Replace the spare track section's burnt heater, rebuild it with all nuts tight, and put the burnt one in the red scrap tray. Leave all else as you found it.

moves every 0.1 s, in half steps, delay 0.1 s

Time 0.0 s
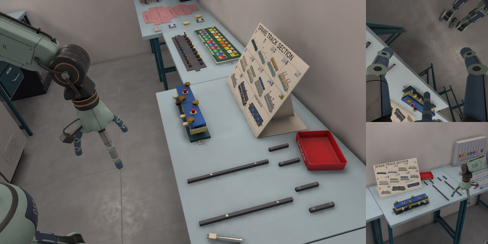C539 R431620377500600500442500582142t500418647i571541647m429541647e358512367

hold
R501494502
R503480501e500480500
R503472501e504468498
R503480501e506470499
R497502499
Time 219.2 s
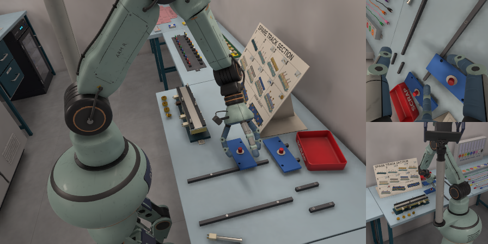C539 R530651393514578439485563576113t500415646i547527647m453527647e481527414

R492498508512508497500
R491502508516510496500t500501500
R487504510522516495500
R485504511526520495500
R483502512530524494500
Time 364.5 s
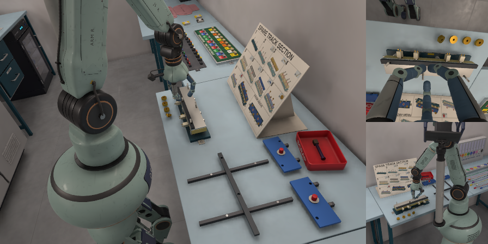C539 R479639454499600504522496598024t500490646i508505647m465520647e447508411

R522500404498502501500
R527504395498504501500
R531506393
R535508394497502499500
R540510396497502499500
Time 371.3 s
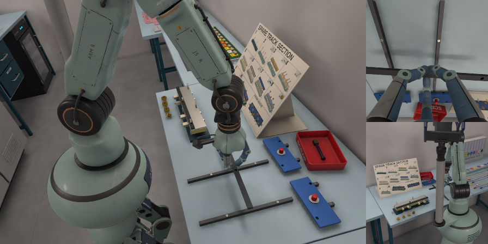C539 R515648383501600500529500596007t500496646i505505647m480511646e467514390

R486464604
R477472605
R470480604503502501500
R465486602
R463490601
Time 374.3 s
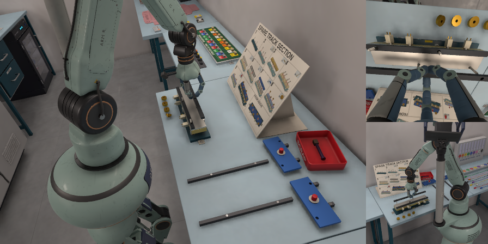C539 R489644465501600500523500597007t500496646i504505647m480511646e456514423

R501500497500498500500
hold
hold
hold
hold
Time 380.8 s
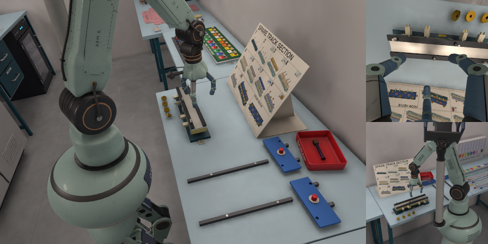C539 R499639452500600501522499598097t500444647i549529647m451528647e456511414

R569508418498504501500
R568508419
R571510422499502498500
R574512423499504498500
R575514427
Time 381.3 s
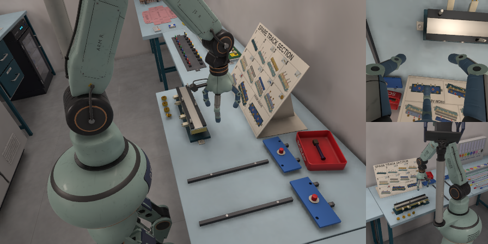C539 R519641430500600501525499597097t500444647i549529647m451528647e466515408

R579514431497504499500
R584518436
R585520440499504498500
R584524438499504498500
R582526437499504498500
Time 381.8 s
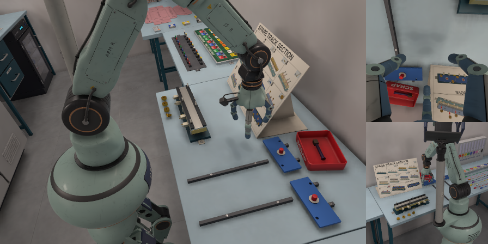C539 R542646412500600500528500596097t500444647i549529647m451528647e481524402

R570530440
R557530441
R542526450500502500500
R526518465
R514510481
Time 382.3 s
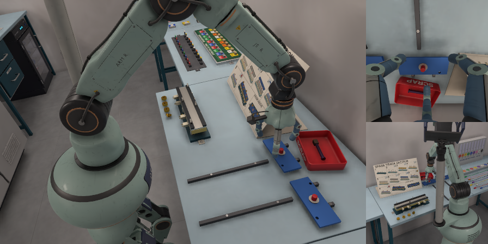C539 R557653398499600501530499595097t500444647i549529647m451528647e492534396

R502504495
hold
hold
hold
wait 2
R501516502
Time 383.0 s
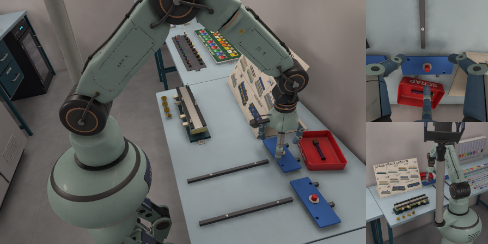C539 R557654397500600500530500595097t500444647i549529647m451528647e492534396

R501532502499498498500
R503538501
R500538500
R500530500
R500522500
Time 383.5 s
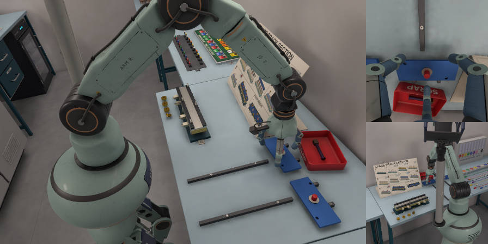C539 R557662398500600500529500596097t500444647i549529647m451528647e496539396

R500512500
hold
hold
hold
Rt500510500i491495500m517490500
Rm515491501
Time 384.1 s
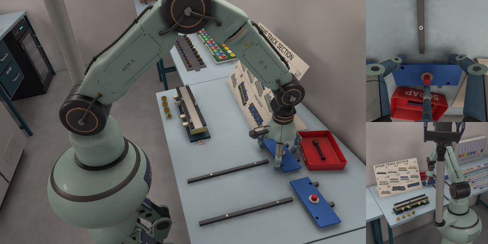C539 R557664398501600500529500596096t500444647i549528647m452528647e497540396

Rm515492501
Rt500504499i495498499m514492500
Rt500507499i493497499m515491499
Rt500509498i490497499
Rt500511499i487498499
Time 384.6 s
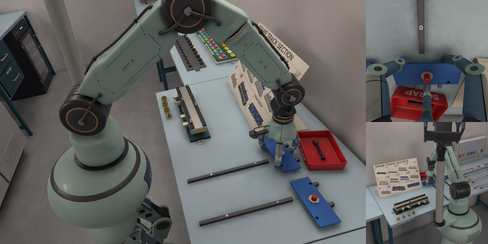C539 R557664398501600500529500596079t500451647i544523646m462522649e497540396

Rt500511499i485500499
Rt500510499i484502498
hold
hold
hold
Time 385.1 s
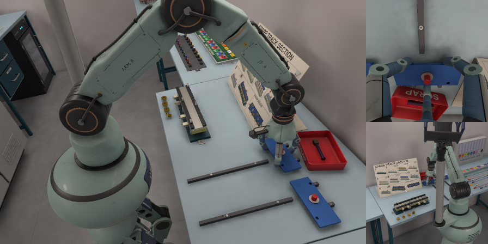C539 R557664398501600500529500596075t500456646i538524646m459524649e497540396

R500498500
R500494500
R500486500
R500478500
R500470500
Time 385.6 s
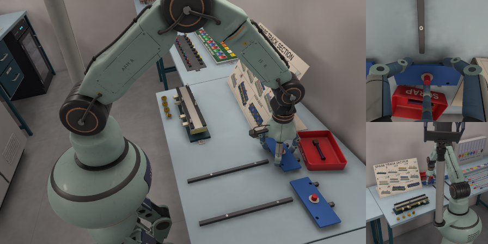C539 R557662398501600500529500596074t500457646i537524646m458524650e496538396

R498462501
R490448502
R480442504
R465452510
R451466519
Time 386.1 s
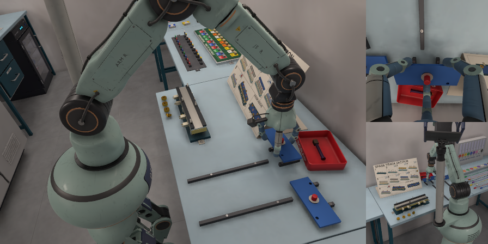C539 R554650398501600500529500596074t500457646i537524646m458524650e488529396

R435482536
R425492554
R428494570
R433492583
R438490589
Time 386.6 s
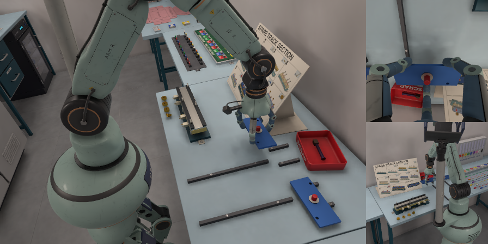C539 R536646412501600500529500596074t500457646i537524646m458524650e476520403

R439486591
R442484592
R443484592
R443484590
R438484589
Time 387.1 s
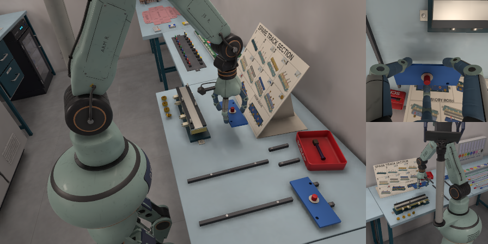C539 R519642437501600500529500596074t500457646i537524646m458524650e466515412

R435486587501502502500
R433488587
R431490584
R429490583
R429494583
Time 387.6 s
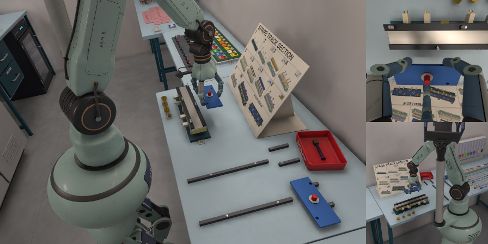C539 R500639460501600499530501595074t500457646i537524646m458524650e457514420

R431496582
R436500573
R444506563
R457514547
R472518531
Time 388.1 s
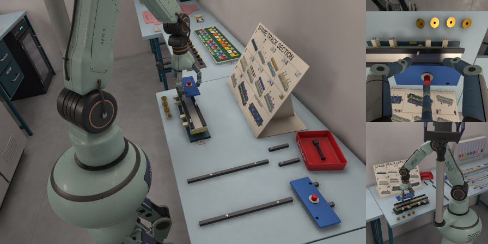C539 R482640480501600499530500595074t500457646i537524646m458524650e452515429

R487520516
R496518506
R500512500
hold
hold
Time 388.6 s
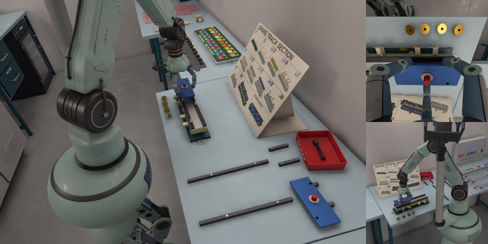C539 R479644483500600500530500595074t500457646i537524646m458524650e453517432

hold
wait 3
R500500500499500498500
hold
R498500501501498497500
hold
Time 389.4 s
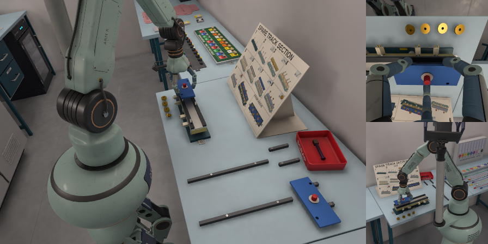C539 R479644483501600500530500595074t500457646i537524646m458524650e453517432

R499502498500500496500
R499502498500500496500
R499502498
R499502498501498497500
hold
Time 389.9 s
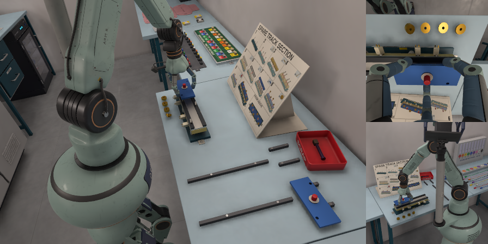C539 R479645483504600500529498596074t500457646i537524646m458524650e452517432

R498502501501500497500
R500506500
R500508500499500498500
R500508500
R500510500
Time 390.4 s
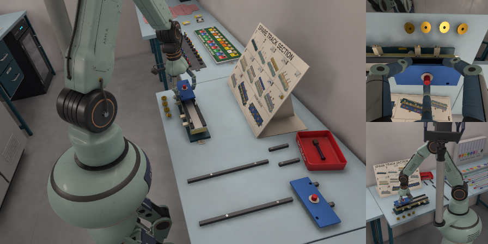C539 R479647483506600501529498596074t500457646i537524646m458524650e452517433

R500508500
hold
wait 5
R499500498
R499504498500498500500
R499506498
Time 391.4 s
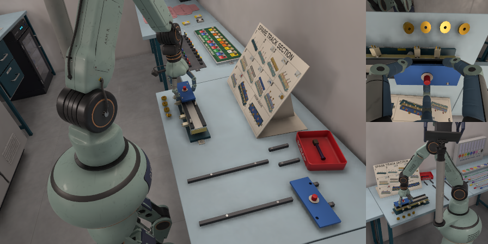C539 R479648483506600501528498596074t500457646i537524646m458524650e453518434

R500506500
R500506500
R500506500
R500506500
R500506500
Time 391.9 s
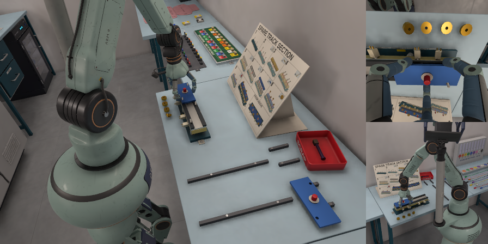C539 R479650482506600501528498596074t500457646i537524646m458524650e453519435

R500504500
R500502500
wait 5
Rt500498500i502500500m509495499
Rt500499500i500500501m500500501
Rt500498500i501501500m498501500
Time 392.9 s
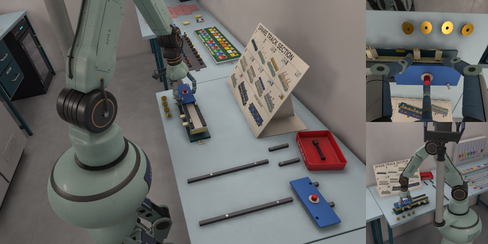C539 R479651482506600501528498596075t500456646i538523646m458524650e454519436

R500496500t500497500i502503500m496502500
R500478500t500487500i510506500m491506499
R500460500i512506500m490506498
R504454494t500492500i508503500m494504497
R511456485i503500500m501500498
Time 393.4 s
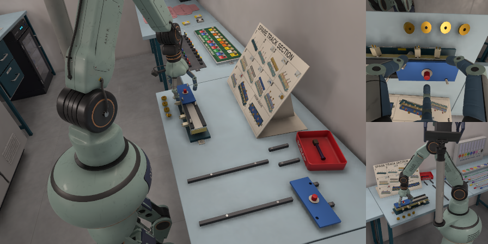C539 R479645482506600501528498596098t500444646i547529647m448530649e451516431

R523468466m504498498
R535476450
R547482432
R556488417
R562494411498502501500
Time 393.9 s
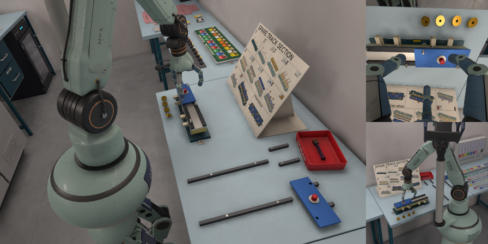C539 R488638469506600501528497596097t500444646i549529647m451528647e452511419

R563496408
R563500408
R561504409498500501500
R561506409
R562508411498502501500
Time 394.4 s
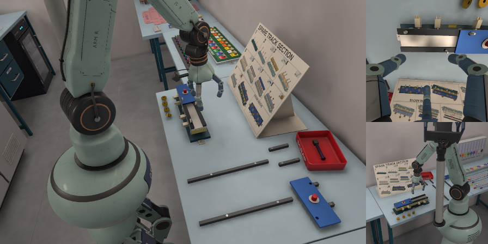C539 R505638444504600501528498596097t500444646i549529647m451528646e457511410

R563510408
R564510410
R565510407498500501500
R565512407
R566510409
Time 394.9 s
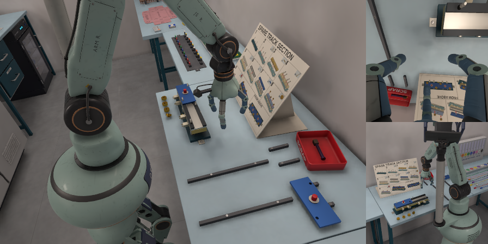C539 R523640419503600501529499596097t500444646i549529647m451528646e467514402

R564508412500502500500
R564508412
R564510410498500501500
R566510409
R564510412
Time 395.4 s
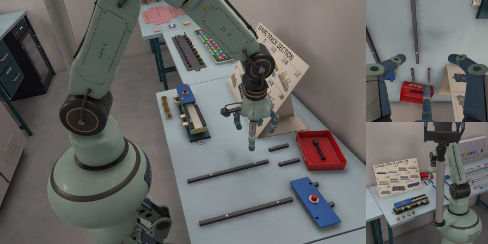C539 R541642395501600501530499596097t500444646i549529647m451528646e479521393

R562514411498502501500
R558518408
R555522409
R553524410
R550528413
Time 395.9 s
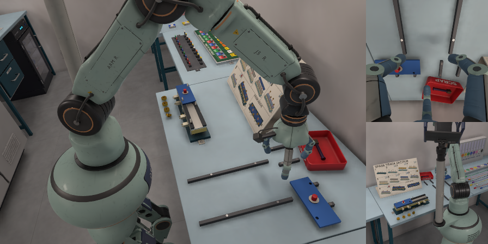C539 R558647370500600501530499595097t500444646i549529647m451528646e491534381

R543530423
R531524441
R521518458
R510510478
hold
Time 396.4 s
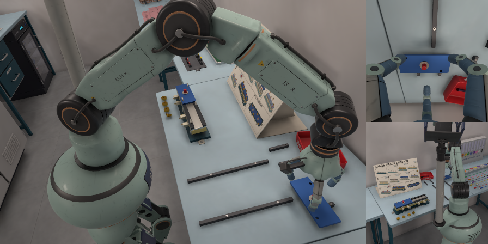C539 R567653353500600501530499595097t500444646i549529647m451528646e498544373

R500500500
hold
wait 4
R498516501
R497532499499500503500
R497538499
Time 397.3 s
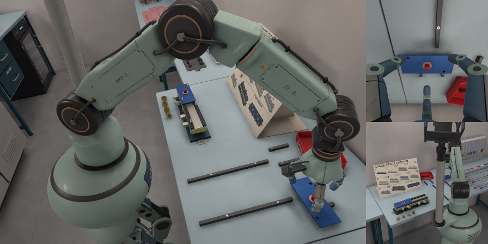C539 R567656352500600500530500595097t500444646i549529647m451528646e499546373

R498536501
R496532502
R498524501
hold
hold
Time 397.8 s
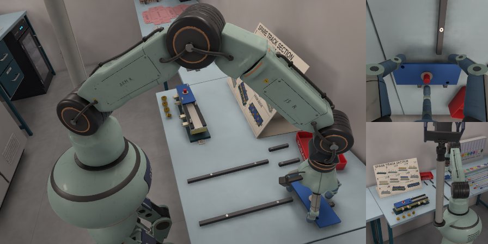C539 R567664352500600500530500595097t500444646i549529647m451528646e501549373

R499500498
hold
hold
hold
Rt500510500i492495500m517490500
Rm515491501
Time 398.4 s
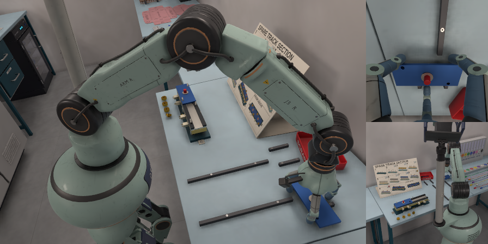C539 R566664352500600500530500595092t500446646i547528647m454526647e501549372

Rm514492501
Rt500505500i495497500m513492501
Rt500507500i492497500m514492500
Rt500510499i489497499m514492499
Rt500512499i487499498
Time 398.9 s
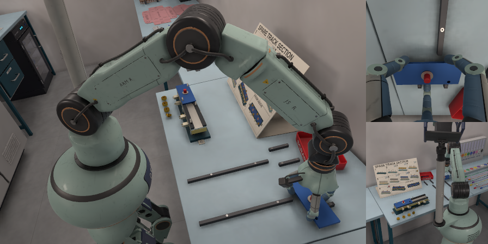C539 R566664352500600500530500595078t500452647i543522647m462523649e501549372

Rt500512499i485500498
Ri485502498m514491498
hold
hold
R501500502
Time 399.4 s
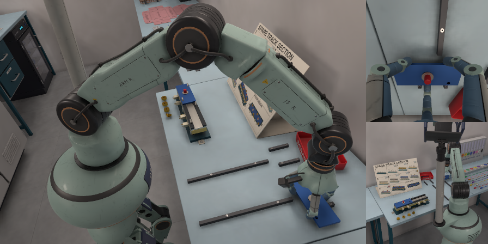C539 R566664352500600500530500595075t500457647i539524646m459524650e501549372

R500498500
R500492500
R500484500
R500476500
R499468503
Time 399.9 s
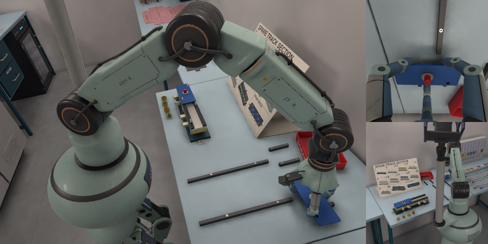C539 R566661352500600500530500595074t500458647i537524646m458524650e500547373

R488462514
R477462527
R461464547
R449468563
R439472576
